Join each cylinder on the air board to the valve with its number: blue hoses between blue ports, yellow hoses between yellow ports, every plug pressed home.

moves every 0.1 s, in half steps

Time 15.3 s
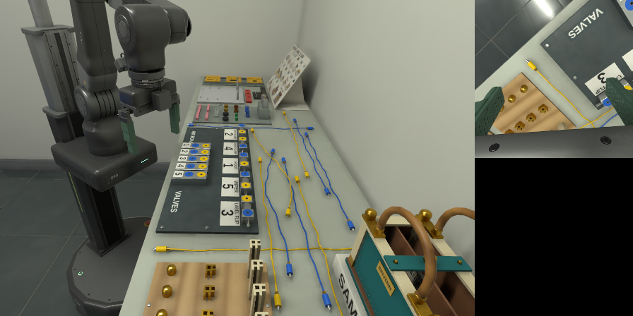C532 R457577389500600500556500583110e406483458

R500498502500500500460
R502502511500500500460
R505506527500500500460
R511512555502496502460
R520518586507488505460
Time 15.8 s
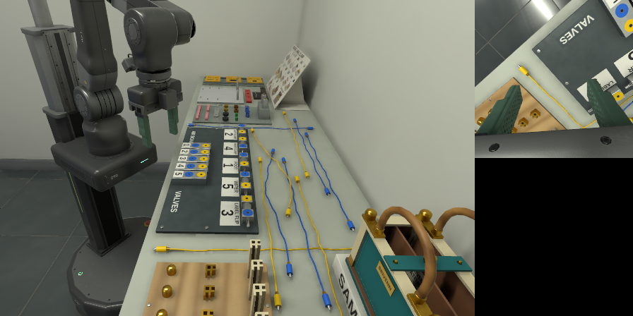C532 R459579397499600501554500584070e405482461

R528522606513488507460
R530526614517494507460
R527528618520500512460
R529526620524506515463
R534528617523510517500
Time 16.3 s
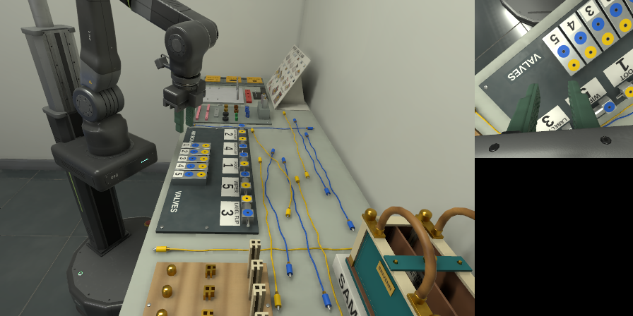C532 R467586429488598518553491584030e408482465

R539528612523512519500
R548530607522510521500
R557532601520510522500
R568534589518512522500
R575534576515514519500
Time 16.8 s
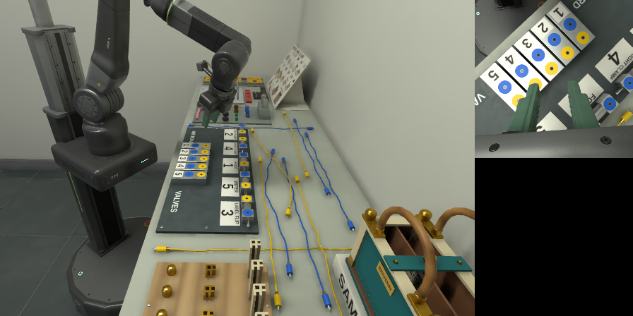C532 R483595455472589536564489576029e427488466

R567530554511512515500
R546520534508510510500
R525510515
R509502506502504500500
hold
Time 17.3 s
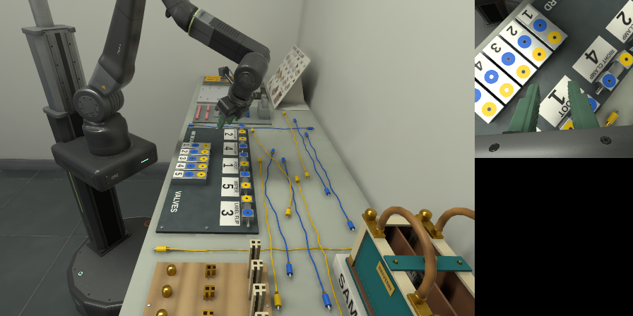C532 R492599462469585542569490571029e440494466

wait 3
R496498499
hold
R496498499
hold
hold
R514498501500498498500
R536502505500500498500
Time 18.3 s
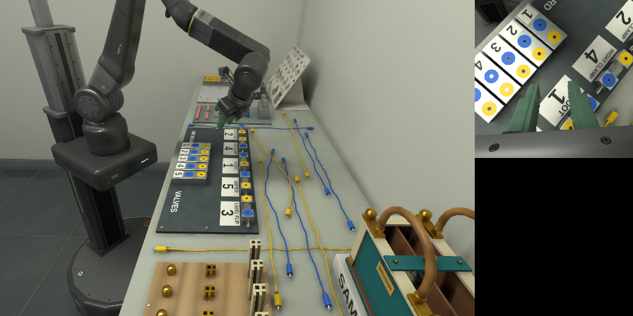C532 R493599462469585542569489572029e441495466

R562522508503506505500
R580544510506514509500
R582568510509520518500
R574582509511524525500
R576586509512526523500
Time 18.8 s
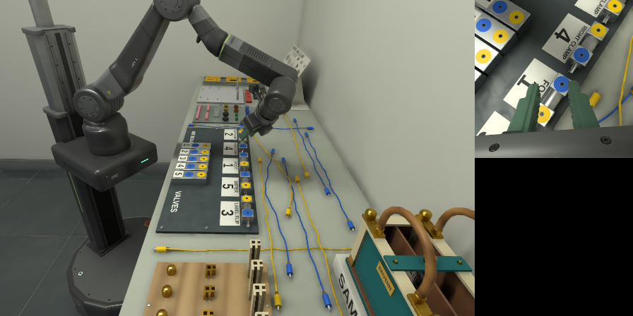C532 R513612464465578552579495561029e463512462

R580578510511524518500
R572560516508516512500
R559544522505508505500
R530532522
R505524515
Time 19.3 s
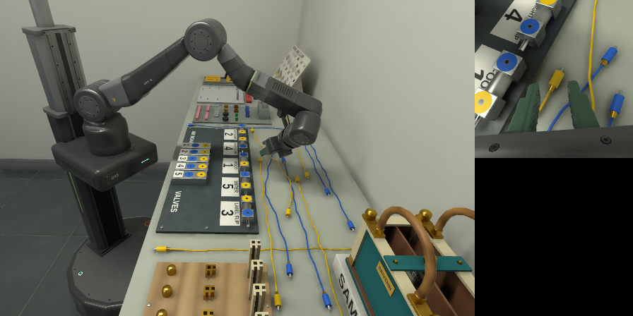C532 R530628469464571561586500551029e478534460

R495512507
hold
R496498499500500500500
hold
R496500501
R492512511500498500500
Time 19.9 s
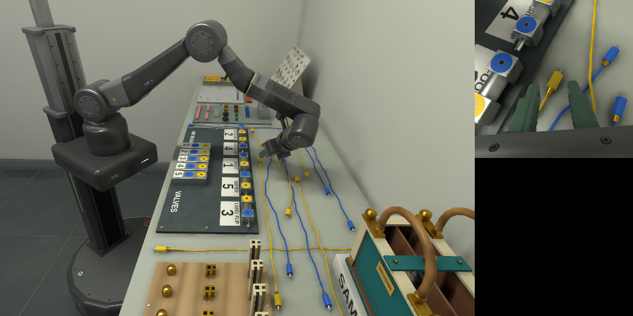C532 R529631470464571561586500551029e479534460

R485524522
R480530527500496500500
R481528525
R486526518
R490524508
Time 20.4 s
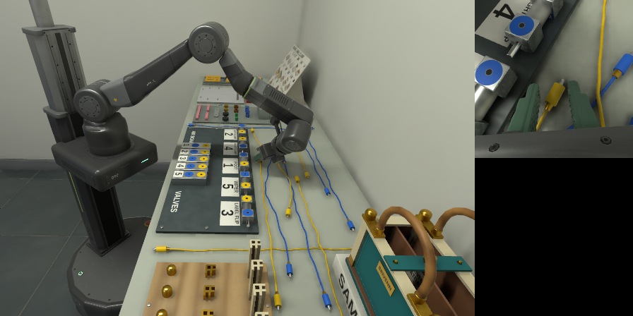C532 R526639476462571560585500553029e480536463

R495516503
R498508500
R498502500
R498500500
R498500500500500500471
hold
